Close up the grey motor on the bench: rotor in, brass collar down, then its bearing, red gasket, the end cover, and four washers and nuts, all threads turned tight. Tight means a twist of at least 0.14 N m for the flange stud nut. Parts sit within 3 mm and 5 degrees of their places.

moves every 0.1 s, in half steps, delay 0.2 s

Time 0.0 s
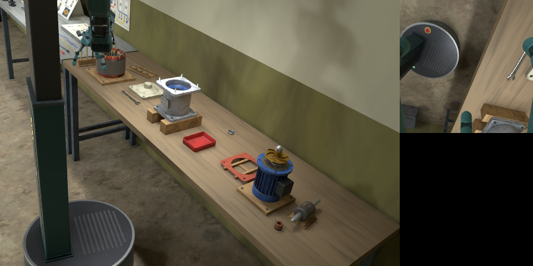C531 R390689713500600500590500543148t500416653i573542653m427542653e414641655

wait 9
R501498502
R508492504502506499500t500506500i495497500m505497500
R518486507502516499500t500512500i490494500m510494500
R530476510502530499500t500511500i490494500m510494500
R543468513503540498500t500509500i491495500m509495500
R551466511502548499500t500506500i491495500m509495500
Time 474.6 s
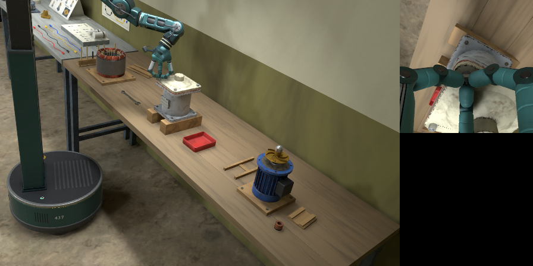C531 R476688689500600499580500559008t500488636i511506636m490506636e426616710

R498502501500488500500t500499500i501500500m499500500
R498502501500450500500t500498500i501501500m499501500
R500502500500412500500t500497500i502501500m498501500
R498502501500392500500t500497500i503502500m497502500
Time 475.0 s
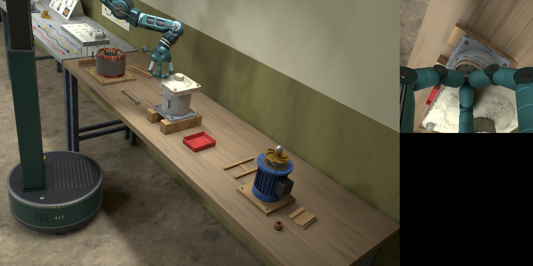C531 R476688689501600500575500566009t500487636i511506636m489506636e426617711

R498500501497388500500t500497500i503502500m497502500
R500500500497388500500t500499500
R499500498499388498500t500499500m498501500
R499500498500390500500
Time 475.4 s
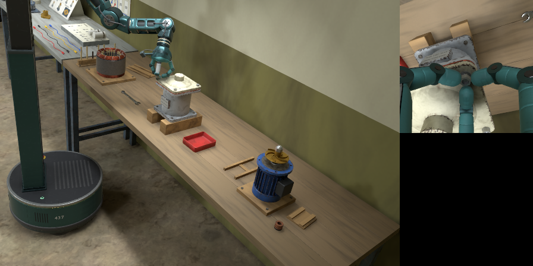C531 R476688689500600500506500600016t500483636i514508636m486508636e413632715

R499500498500390500500t500499501
R499500498499390498500
R499500498499398498500
R499498498499436498500
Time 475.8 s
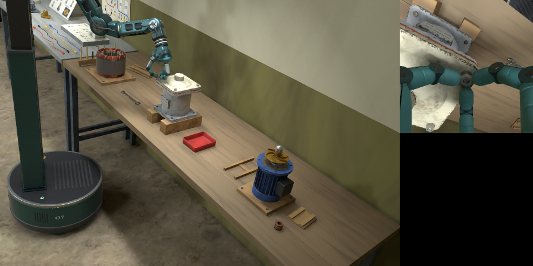C531 R476688689500600501430499572018t500483636i515508636m485509636e401641714

R502498499499476498500
R500502500
hold
hold
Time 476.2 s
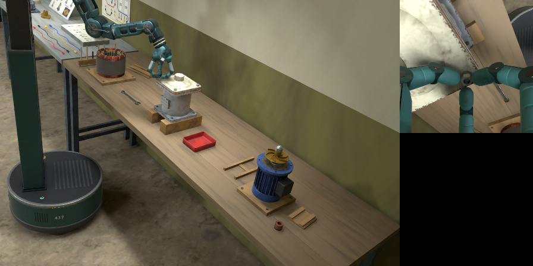C531 R476688689501600500408501540018t500482637i515508636m485509636e397643712

hold
R497500500500502500500t500505500i496498500m504497500
R498500501501512502500
R498500501501550502500t500505500i496498500m504497500
R500500500500588500500t500499500i496498500m505497500
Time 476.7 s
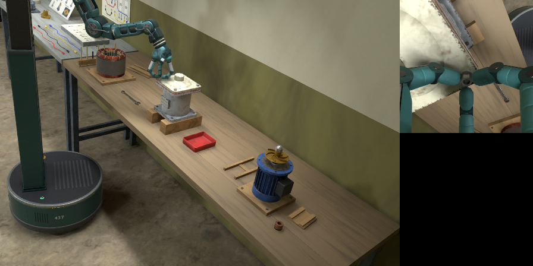C531 R476688689501600500409501540017t500483637i514508636m486508637e396643712

R501502502500606500500i496498501
R501502502500610500500t500503498i497499498m503498497
R500502500500612500500t500505498i496498497m504498496
R502502499500612500500
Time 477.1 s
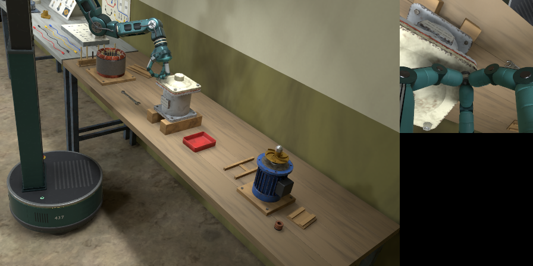C531 R476688689500600500435500576010t500486637i511506637m489506637e401641714

R502502499501610502500m505497496
R502502499501610502500t500503498
R500502500500610500500
R500502500500604500500
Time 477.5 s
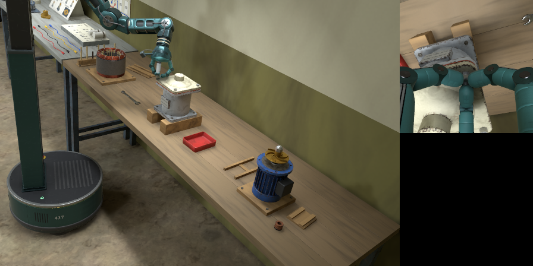C531 R476688689501600500523500597008t500487636i510506636m489506637e414631715

R500502500501564502500
R499502498501524502500
hold
Rt500504498i495498497m506497496
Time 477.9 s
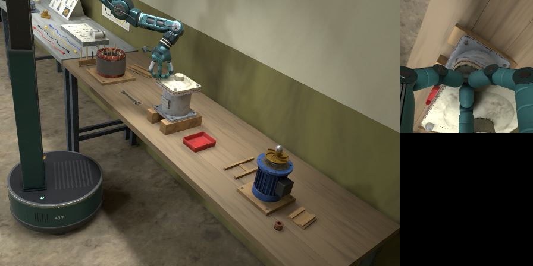C531 R476688689500600500579500561008t500487636i510506636m489506637e426616711

Rt500503499i496498498m505497497
R499502498500496500500t500501499i499499499m502499499
R499502498500486500500t500499500i501500500m499500500
R500502500500450497500t500498500i501501500m499501500
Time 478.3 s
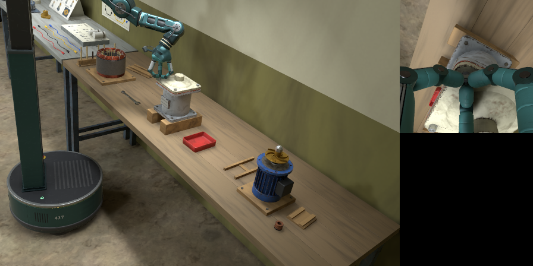C531 R476688689500600500581500559008t500487636i510506636m489506637e427615710

R500502500500412497500t500497500i502501500m498501500
R498500501500392500500t500497500i503501500m497502500
R498500501498386501500t500497500
R500500500497388500500t500499500i503502500m498501500
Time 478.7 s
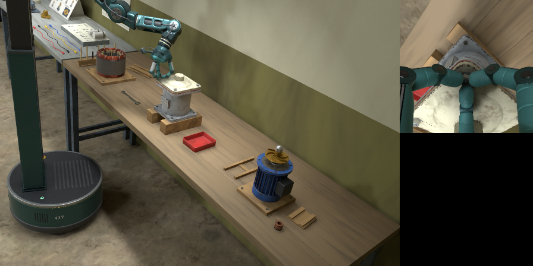C531 R476688689501600501556499583011t500486636i511507636m488507637e420624713

R499500498499390498500t500499500
R499500498499390498500t500500501
R499500498499388498500
R499500498499388498500t500500501
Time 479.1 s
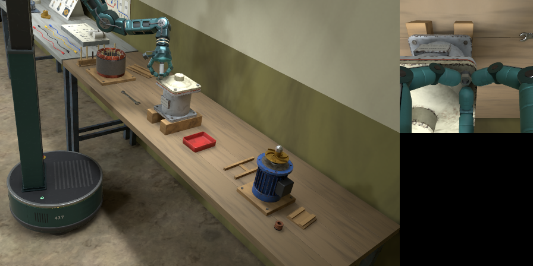C531 R476688689500600501476499597017t500483636i514508636m486508637e407637715

R499500498499398498500
R499500498499436498500
hold
hold
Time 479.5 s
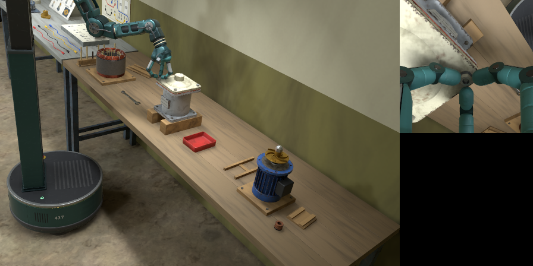C531 R476688689500600500413500549018t500483637i515509636m485508637e397643713

hold
Rt500503500i498499501m503498500
R500500500501512502500t500505500i496498501m505497500
R500502500501550502500t500505500i496498500
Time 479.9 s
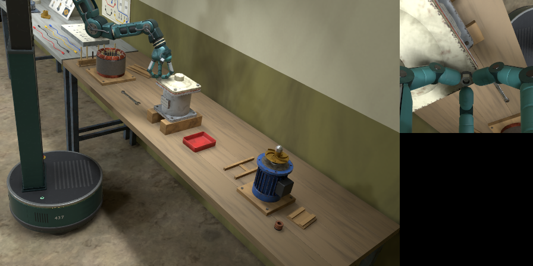C531 R476688689501600500408501540018t500483637i515509636m485508637e396643712

R500502500501588502500t500505500i495497500m505497500
R498502501500606500500t500500499i495497499m500500499
R498502501500612500500t500499499i498499500m500500499
R498502501500612500500t500504496i496497496m506496495
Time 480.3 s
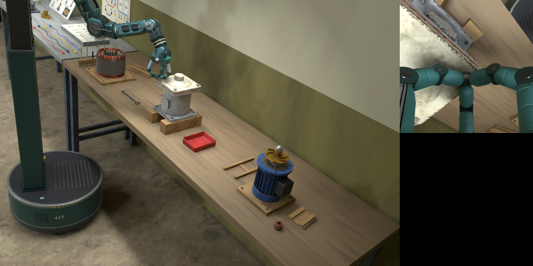C531 R476688689500600501428500569009t500487637i511507637m489506637e399642713

R501502502500612500500t500505497m506496496
R503502500501610502500t500505498i497498497
R502502499501610502500m507496496
R502502499501610502500t500505498i496497497m507495496
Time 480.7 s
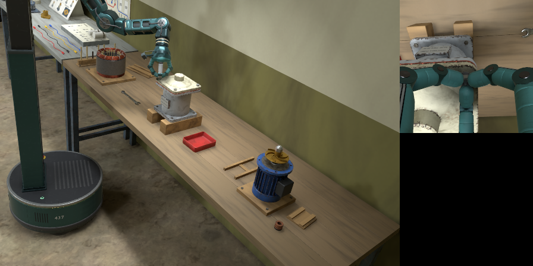C531 R476688689501600500503500600009t500487636i510506636m489507637e410635715

R500502500500602500500i495497496m508495495
R500502500500564500500
R500502500501524502500t500505497i494496495m509494493
hold
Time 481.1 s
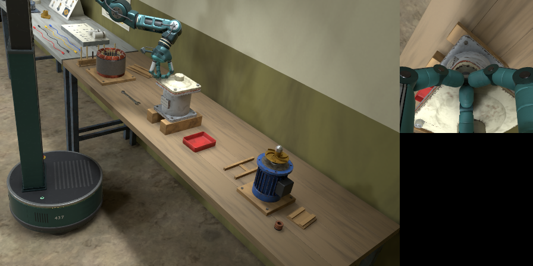C531 R476688689501600500574499568008t500488636i510506636m489506637e424619711

Rt500506496i492496494m510493492
Rt500505497i494496495m508495494
R500502500500498500500t500502499i498499498m503498498
R500500500500488500500t500499500i501500500m499500500
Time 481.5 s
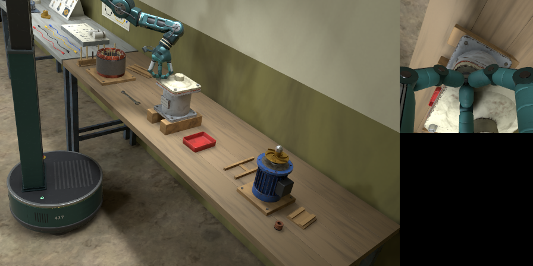C531 R476688689500600500581500559008t500488636i510506636m489506637e427616710

R500502500500450500500t500498500i501501500m499501500
R500502500499410498500t500497500i502501500m498501500
R498502501499392498500t500497500i503501500m497502500
R498500501499388498500t500496500i503502500m497502500
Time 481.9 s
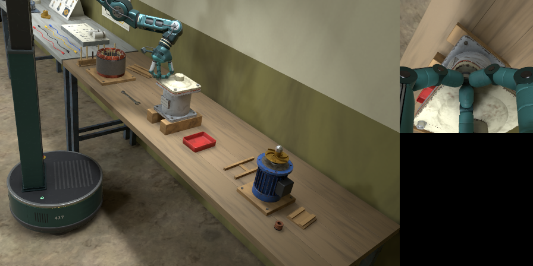C531 R476688689500600501563499578010t500486636i511506636m488507637e424620711

R500500500497388500500t500498500
R499500498497390500500m498501500
R499500498500390500500
R499500498500390500500
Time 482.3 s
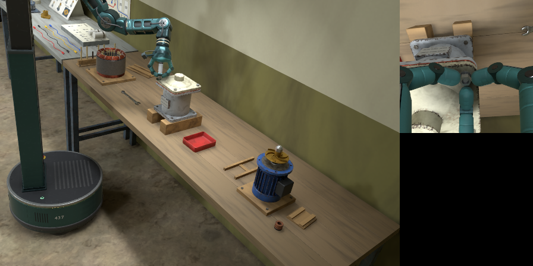C531 R476688689500600500496500600017t500483636i514508636m486508637e410635715

R499500498499390498500
R499500498499396498500
R499498498499434498500
hold
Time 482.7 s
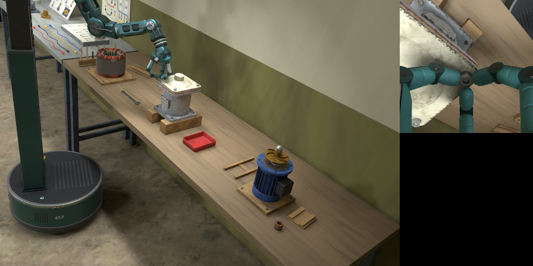C531 R476688689500600500418500557018t500483636i515508636m485509637e399642713

R500502500
hold
Rt500503500i498499500m503498499
R500500500500502500500t500505500i496498500m505497499
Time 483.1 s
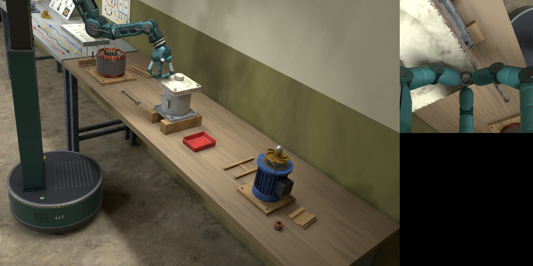C531 R476688689501600500408501540018t500483636i515508636m485509637e396643712

R500500500500512500500m505497500
R498500501501548502500t500504500i496498500m504498500
R498502501501588502500t500499500i496498500m504498500
R498502501500608500500i499500500m501500499
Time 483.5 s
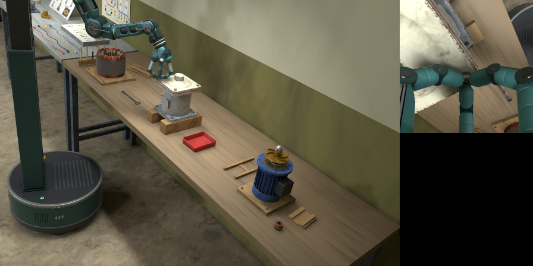C531 R476688689501600500412501547010t500487636i511507636m489507637e397643712

R498502501500610500500t500503498i496498497m505497496
R500502500500612500500
R502502499501612502500
R502502499501610502500t500504498
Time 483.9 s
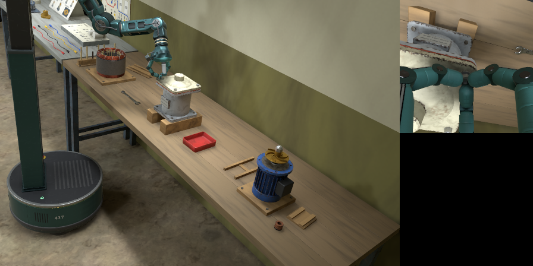C531 R476688689501600501471500596009t500486636i510506636m489506637e404639715

R502502499500610500500t500504498i496497497m506496496
R500502500500612500500t500505497m507496495
R500502500501604502500i494497496m507495495
R500502500501564502500t500506497m508495494
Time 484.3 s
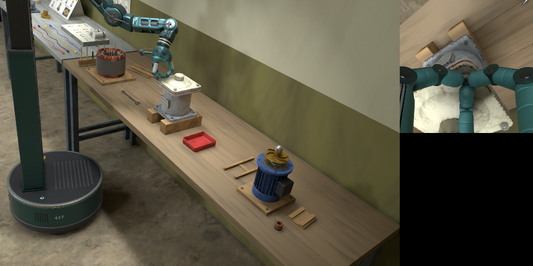C531 R476688689501600500552499586009t500487636i510506636m489506637e417628714

Ri493496495m509494494
R499502498500502500500
R499502498500500500500t500506496i492495493m510494492
hold
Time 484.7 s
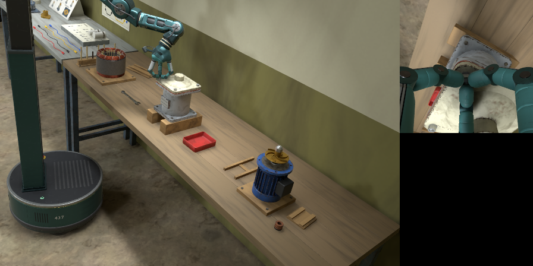C531 R476688689501600500580499559008t500488636i510506636m489506637e426616710

Rt500505497i493496495m508495494
R500502500500496500500t500502499i497498498m503498498
R500502500500488500500t500499500i501500500m499500500
R500502500500450500500t500498500i501501500m499501500
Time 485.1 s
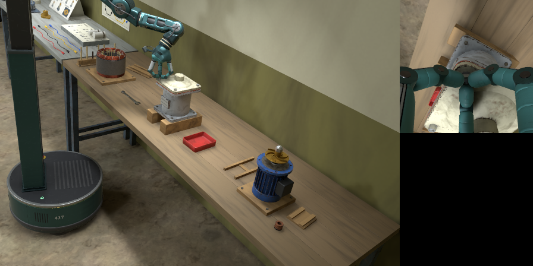C531 R476688689500600500581500559008t500488636i510506636m489506637e426616710

R500502500500410500500t500497500i502501500m498501500
R498502501499392498500t500497500i503501500m497502500
R498500501499388498500t500497500i503502500m497502500
R497500500499388498500
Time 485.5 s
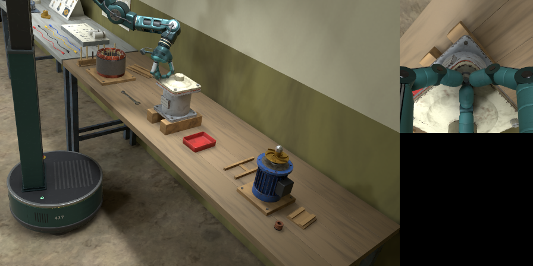C531 R476688689500600501546499589012t500485636i512507636m488507637e421624713

R499500498499388498500m498501500
R499500498497390500500
R500500500497390500500
R499500498500390500500t500500501
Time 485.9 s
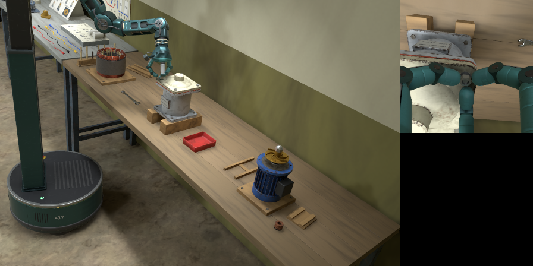C531 R476688689500600501465500594017t500483636i514508636m485509637e406638715

R499500498500396500500
R500500497499436498500
R500500497499478498500
R500500500
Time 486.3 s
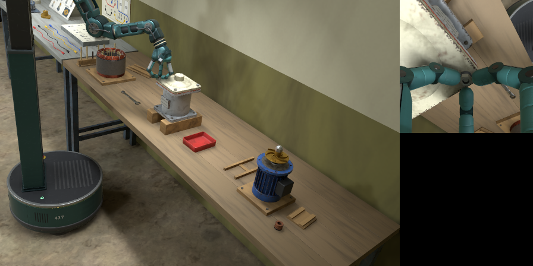C531 R476688689500600500410500544018t500483637i515508636m485509637e397643712

hold
hold
hold
R499500498500502500500t500505500i496498500m504497500
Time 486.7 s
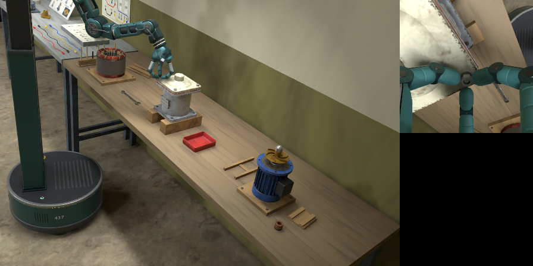C531 R476688689501600500408501540018t500483637i515508636m485509637e397643712

R500500500500512500500
R498502501501548502500t500505500i496498500m504497500
R498502501501588502500t500505500i496498500m505497500
R500502503500608500500t500500499i496498501m501500500
R500502503500610500500t500503497i496498497m505497496
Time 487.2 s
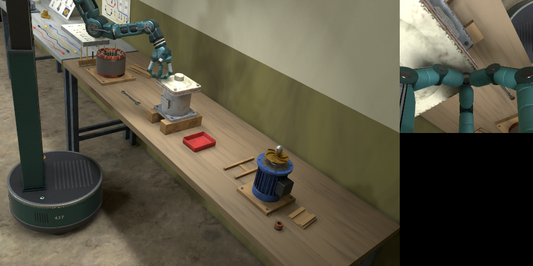C531 R476688689501600500412501547011t500487637i512507636m488507637e398643713

R500504503500610500500
R501504502500612500500
R500502500501612502500
R500502500501610502500t500504498i496498497m505497496
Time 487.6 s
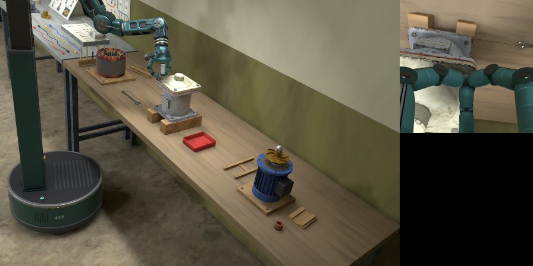C531 R476688689501600500471500596008t500487636i510506637m489506637e407637715

R502502499501610502500i495497497m506496496
R502502499500604500500t500505497i494497496m507496495
R500502500500564500500
R499502498500522500500t500506497i493496495m508495495
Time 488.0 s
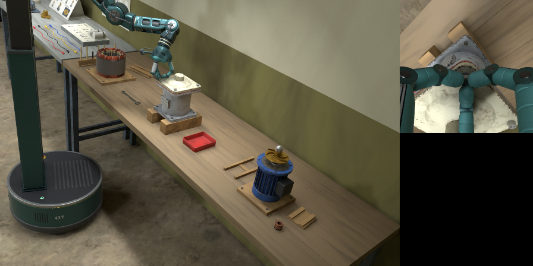C531 R476688689501600500560499580008t500487636i510506636m489506636e421623713

Ri492495494m508495494
R500502500500500500500t500506496i492495493m509494493
hold
Rt500507495i490494492m511493492
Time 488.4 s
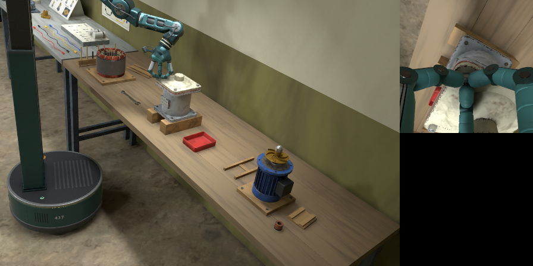C531 R476688689501600500580500559008t500488636i510506636m489506636e426616710

Rt500506497i492495494m508495494
R500502500500498500500t500502499i497498498m503498498
R500502500500488500500t500499500i501500500m499500500
R500502500500450500500t500498500i501501500m499501500
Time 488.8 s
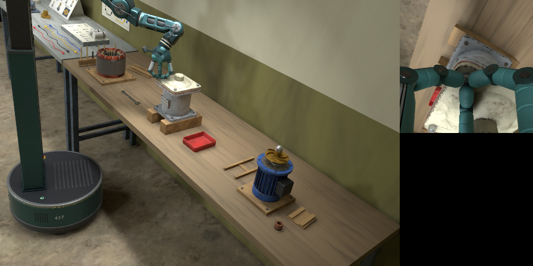C531 R476688689501600500580500559008t500488636i510506636m489506636e426616710

R500502500500410500500t500497500i502501500m498501500
R500502500500392500500t500497500i503502500m497502500
R498500501499388498500t500497500i503502500m497502500
R497498500499388498500
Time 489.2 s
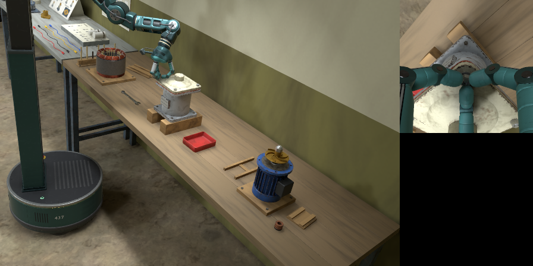C531 R476689689500600501546499589012t500485636i512507636m488507636e421624713

R499500498499388498500
R499500498499390498500
R499500498497390500500
R499500498497390500500
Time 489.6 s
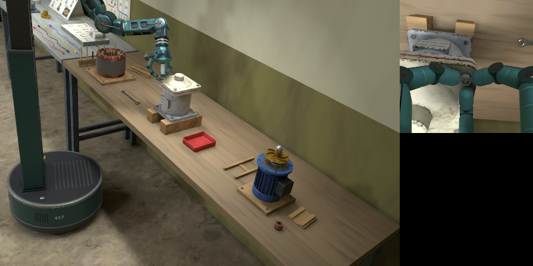C531 R476689689500600501465499594017t500483636i514508636m485509636e406637715

R500500500500398500500
R500500497499436498500
R500500497499476498500
hold
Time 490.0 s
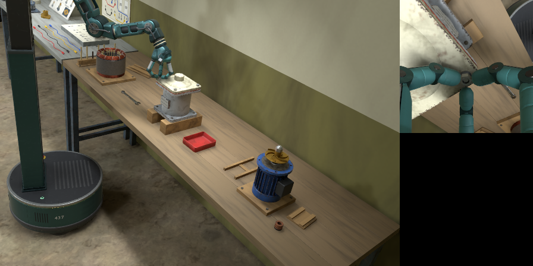C531 R476688689500600500413500549017t500483636i514508636m485509636e397643713

hold
R498500501500502500500t500503500i498499500m502499500
R498500501501512502500t500505500i496498500m504498500
R498502501501550502500
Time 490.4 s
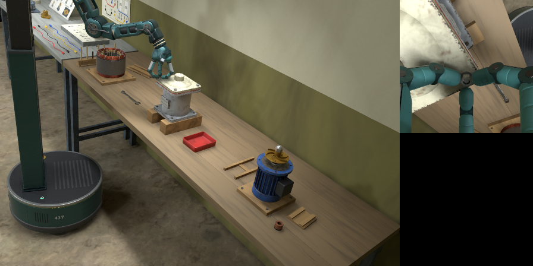C531 R476688689501600500408501540017t500483636i514508636m485509636e396643712

R500502500500588500500t500504500i496498500m504498500
R500502500500606500500t500499500i496498500m504498500
R498502501500612500500t500499500i500500501m501500500
R498502501500612500500t500502498i496498497m504497496
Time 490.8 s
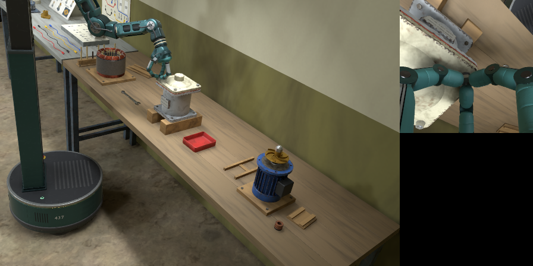C531 R476688689501600500435500576009t500487636i511506636m489507637e399642714

R500502500501612502500
R502502499501610502500t500504498
R502502499500610500500
R502502499500610500500i496497497m506496496
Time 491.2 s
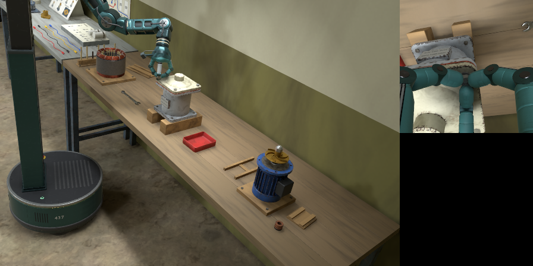C531 R476689689501600501513499599009t500486636i510506636m488507636e410634715

R502502499501604502500t500504499i495497497
R500500500501566502500t500505498i494497496m507495495
hold
R499502498t500505497i493496495m508495494
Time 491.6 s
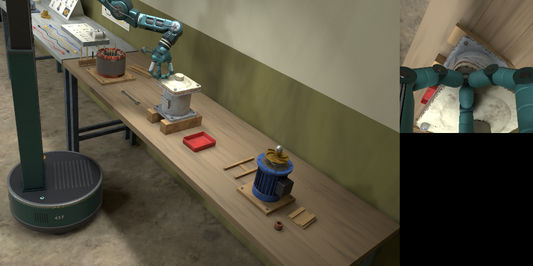C531 R476688689500600500578500563009t500487636i510506636m489507636e425618711

Rt500506497i492495494m509494493
Rt500504498i493496496m507495495
R500502500500498500500t500501499i498499498m503498498
R500502500500488500500t500499500i501500500m499500500
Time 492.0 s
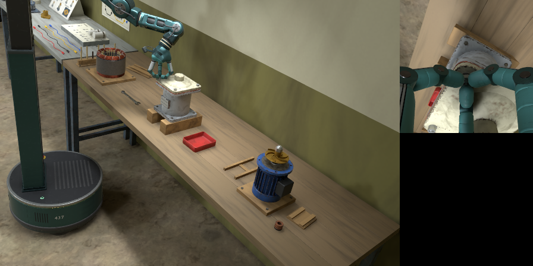C531 R476688689500600500580500560008t500488636i510506636m489507636e426616710

R500502500500450500500t500498500i501501500m499501500
R500502500500412500500t500497500i502501500m497501500
R498500501499392498500t500496500i503502500m497502500
R498500501499388498500
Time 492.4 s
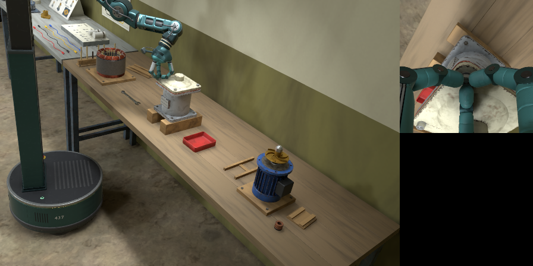C531 R476689689500600501563499578010t500487636i511506636m488507636e424620712

R497500500499388498500i503502500
R499500498499390498500
R499500498497390500500t500500501
R500500500497388500500
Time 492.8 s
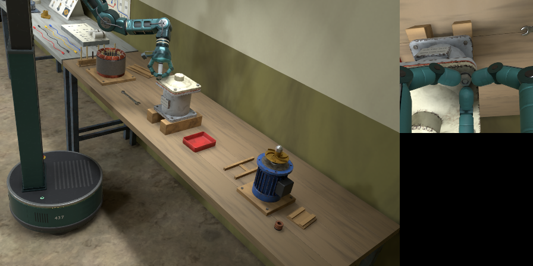C531 R476689689500600501496499600016t500483636i514508636m486508636e410635715

R499500498500390500500
R499500498500398500500
R500500497499436498500
R500500497499476498500
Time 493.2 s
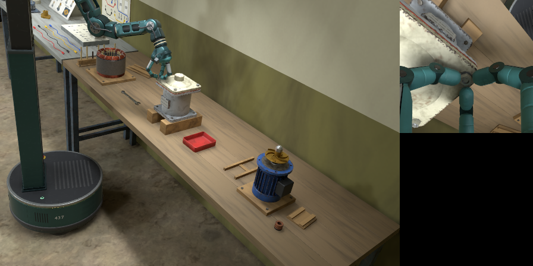C531 R476689689500600500418500557018t500483636i515509636m486508636e399642713

R500500500
hold
hold
hold
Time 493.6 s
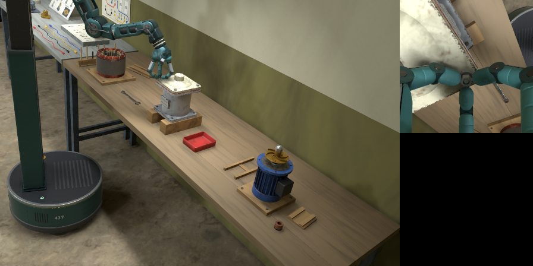C531 R476688689501600500408501540018t500483636i515509636m486508636e396643712

R499500498500502500500t500505500i496498500m504498500
R500502500500512500500
R498502501501550502500t500505500m504498500
R498500501501588502500t500499500i496498500m504498500
R498502501500606500500t500499500i496498501m499500500
